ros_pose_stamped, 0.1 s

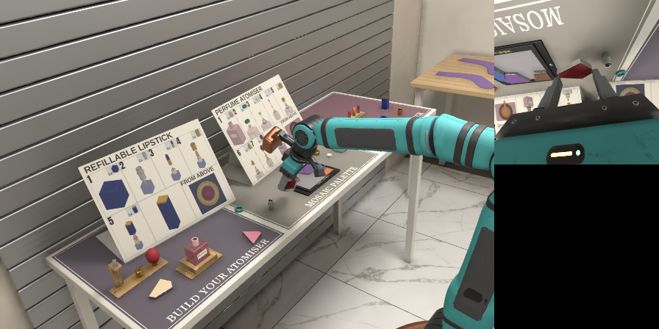R 597 -147 958, 44 -12 -89, 14 99 -6, 58. Camera 41 966 1701, 47 -75 -47, -87 -48 -10
pose: {position: {x: 0.5973, y: -0.1469, z: 0.9580}, orientation: {x: 0.063, y: 0.970, z: -0.047, w: 0.231}}
gripper: {position: 0.0577}

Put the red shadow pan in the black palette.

pose: {position: {x: 0.6020, y: -0.1770, z: 0.9603}, orientation: {x: -0.096, y: 0.966, z: -0.095, w: 0.221}}
gripper: {position: 0.0498}
